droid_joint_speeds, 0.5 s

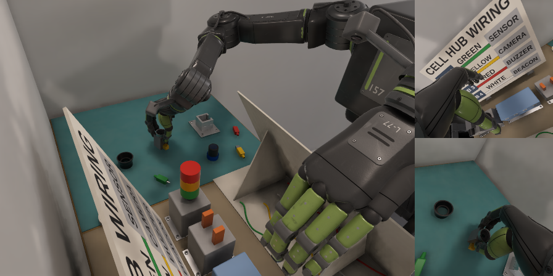R joints 70 52 -81 101 -135 104 -62, 497 -352 64, 0 0 -100, 29 -96 0, 24, tips 15 27 124, 24 66 125, 6 66 125, -10 41 57, -22 40 52. L joints 88 35 -55 104 61 -105 55, 519 149 322, 0 0 -100, -100 0 0, 96, tips 15 12 123, 21 -106 124, 4 -106 125, -13 -107 122, -28 -104 102. Torso joints 447. Base. Camera 729 247 588, -42 -65 -64, -86 50 6

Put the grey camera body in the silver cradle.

[0.01, 0.40, -0.02, 0.49, -0.05, -0.27, -0.38, 0.90, 0.000, 0.000, 0.000, 0.000, 0.000, 0.000, 0.000, 0.000, 0.000, 0.000, 0.002, -0.002, 0.000, 0.001, -0.002, 0.00, 0.00, 0.00, 0.00, 0.00, 0.00, 0.00, 0.00, 0.000, 0.000, 0.000, 0.000, 0.000, 0.000, 0.000, 0.000, 0.000, 0.000, 0.000, 0.000, 0.000, 0.000, 0.000, 0.000, 0.000, 0.000, 0.000]
